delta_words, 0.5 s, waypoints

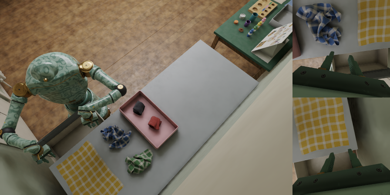R -674 1384 146, 22 94 -25, -72 -1 -69, 43. L -392 1372 387, 8 98 -18, -91 0 -40, 45. Base. Camera 2322, 0 91 41, 100 0 0

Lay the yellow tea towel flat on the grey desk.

R right 4 down 59 near 22 tipaway 4 cw 2 tipleft 4 close 3 L left 65 down 67 near 67 ccw 16 close 3 B500500500
